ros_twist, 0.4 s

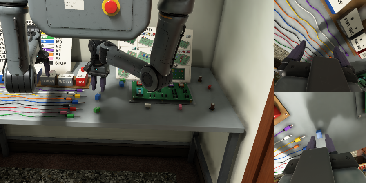R 360 28 65, 1 -1 -100, -28 -96 0, 33. L 380 321 103, 0 0 -100, 64 -77 0, 94. Base. Camera -847 -104 696, 88 -4 -47, -1 -100 5

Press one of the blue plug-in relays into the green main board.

right_twist: {linear: {x: -0.001, y: 0.007, z: -0.036}, angular: {x: 0.00, y: 0.02, z: 0.00}}
right_gripper: {position: 0.033}
left_twist: {linear: {x: 0.000, y: 0.000, z: 0.000}, angular: {x: 0.00, y: 0.00, z: 0.00}}
left_gripper: {position: 0.094}
cmd_vel: {linear: {x: 0.000, y: 0.000}, angular: {z: 0.000}}
